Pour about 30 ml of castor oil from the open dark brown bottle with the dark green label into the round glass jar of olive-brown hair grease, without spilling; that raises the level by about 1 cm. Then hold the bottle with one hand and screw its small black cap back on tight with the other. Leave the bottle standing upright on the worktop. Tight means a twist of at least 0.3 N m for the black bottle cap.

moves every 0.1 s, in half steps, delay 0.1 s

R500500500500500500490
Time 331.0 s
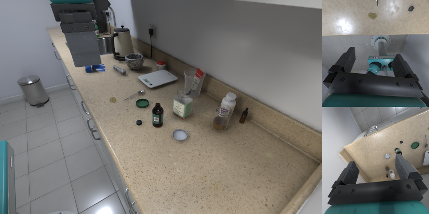C537 R468526325500600499463501593094 L428543421500600500537500407094

R503510508504506498500
R508528521510516495500
R513548535519526493500
R518562548527536492500
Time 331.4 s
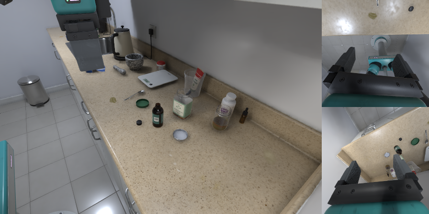C537 R470532329503600507473494596084 L428543421500600500537500407094

R522572558533546492500
R521578562538550495500
R522578560540552499500
R522576556542552503500
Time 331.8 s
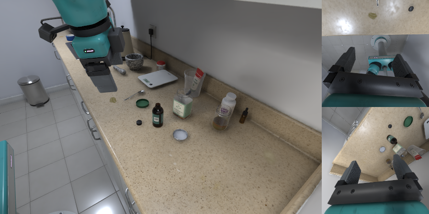C537 R475549342513595529508469595084 L428543421500600500537500407094

R520572554544552505500
R520570550544552507500
R518568548543550511500
R519566546545548515500
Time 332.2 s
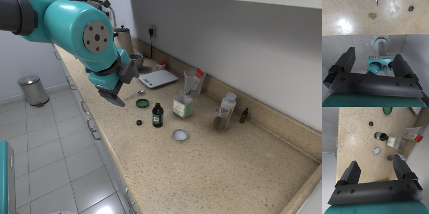C537 R479565353523583551544445571084 L428543421500600500537500407094

R517560539547548516500
R517560537547546518500
R515558535547544520500
R516556533546542522500
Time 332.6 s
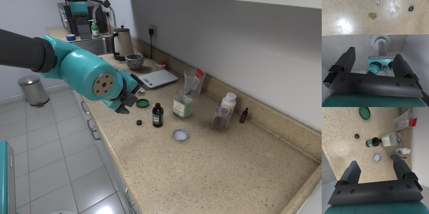C537 R482578361533567567570435530084 L428543421500600500537500407094

R514554531548542524500
R514552527548538524500
R512550525550536524500
R512548523550534524500
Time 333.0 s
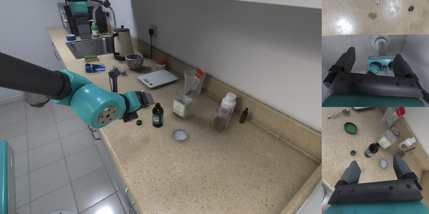C537 R485589368544547576584447485084 L428543421500600500537500407094

R512546521552534526500
R513544517554532526500
R511542515554528524500
R509540513554526522500
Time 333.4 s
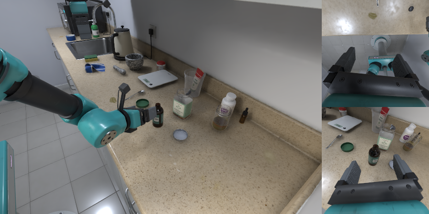C537 R488598372555526579583478449084 L428543421500600500537500407094

R507540511545520517500
R508538507527512512500
R504528504514506507500
hold
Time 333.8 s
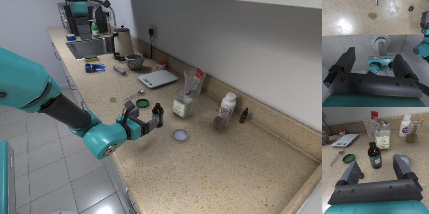C537 R489606373561514578578500438084 L428543421500600500537500407094

R500502502
hold
R500500500500500500488
R504508506
R511522517
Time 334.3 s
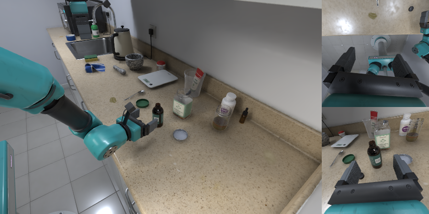C537 R489606373562514578578500438080 L428543421500600500537500407094

R520534530
R527540540
R529538544498502500500
R527528542
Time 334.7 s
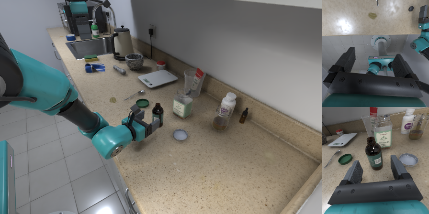C537 R494614381562514577578500438072 L428543421500600500537500407094

R525518536500500500500
R522512528500500500490
R518506523
R516506523
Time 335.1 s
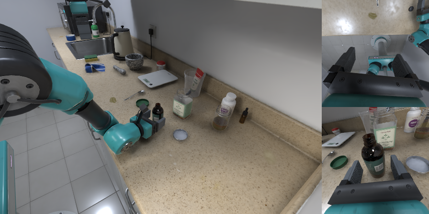C537 R499618388562514577578500437067 L428543421500600500537500407094

R515502515
hold
hold
R498500500500500500460
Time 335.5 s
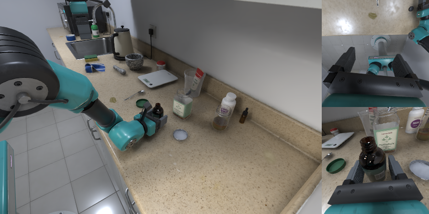C537 R501618391562514577578500437062 L428543421500600500537500407094

R500500502500500500460
R500500500500500500460
R500502500500500500460
R500502500500500500490
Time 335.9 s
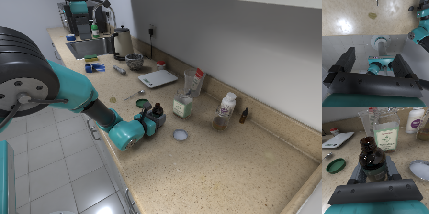C537 R501618391562514577578500437047 L428543421500600500537500407094

R500502500500500500490
R500502500500500500490
hold
hold
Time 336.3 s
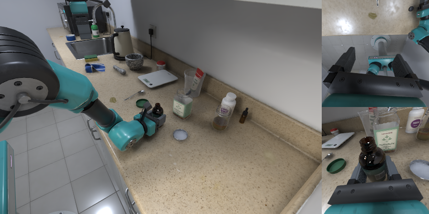C537 R501618391562514577578500437047 L428543421500600500537500407094

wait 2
R502482500
R508460499498500500500
R523440494494502498500
R537436489488504495500
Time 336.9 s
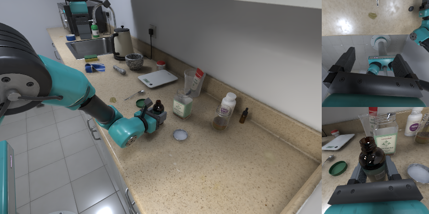C537 R503611390563515576577498437047 L428543421500600500537500407094

R549442488479506490500
R557452484471510488500
R563460483469512488500
R568466481469512488500
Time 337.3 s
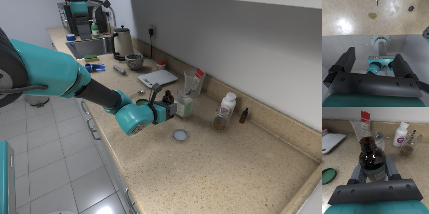C537 R516600387569524568572479434047 L428543421500600500537500407094

R570472479469510488500
R570474479467510487500
R570478479469510488500
R568482481471510488500
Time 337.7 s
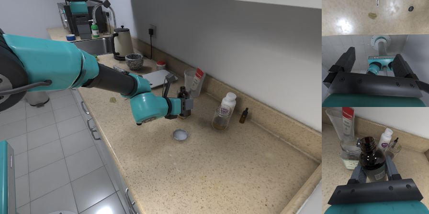C537 R531595383577531556564457436047 L428543421500600500537500407094

R566486481471510488500
R566488481471510488500
R568488481471510488500
R570492479469508488500
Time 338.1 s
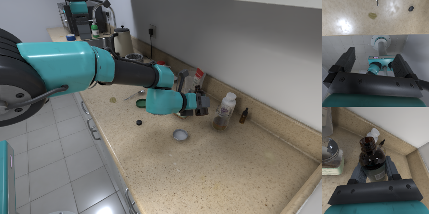C537 R546592379584535542554438443047 L428543421500600500537500407094

R572492479469508488500
R576494478469510488500
R574494480469510488500
R570498477469510488500
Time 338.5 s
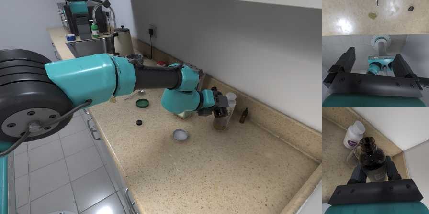C537 R562591374589535528544422456047 L428543421500600500537500407094

R562500481473508488500
R549502486479506490500
R531500492486504493500
R512500497
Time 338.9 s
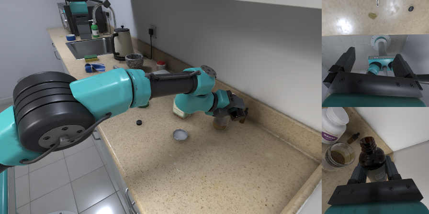C537 R573591371593532518537413467047 L428543421500600500537500407094

hold
hold
R500504500490500499500
R500508498480502496500
